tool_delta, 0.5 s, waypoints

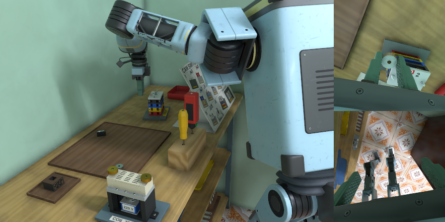R 496 271 1164, 0 100 0, 98 0 18, 110. L -135 434 1241, -2 100 0, 12 1 99, 26. Base. Camera 572, -2 39 92, 100 4 0

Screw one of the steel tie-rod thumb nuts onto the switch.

R500500500500500500500 L446592495500500502497 B500500500
